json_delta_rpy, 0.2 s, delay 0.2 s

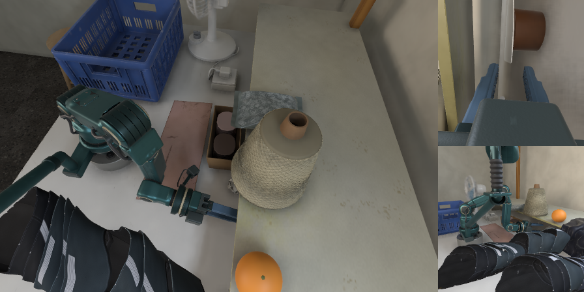R 409 -160 798, 97 -8 -21, -21 2 -98, 32. Camera 347 -281 1319, -5 51 -86, 99 15 3

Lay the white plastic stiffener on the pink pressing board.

{"arm": {"position": {"x": 11.2, "y": -0.8, "z": -3.6}, "rotation": {"roll": -0.6, "pitch": -3.2, "yaw": 0.2}, "grip": 0.35}}
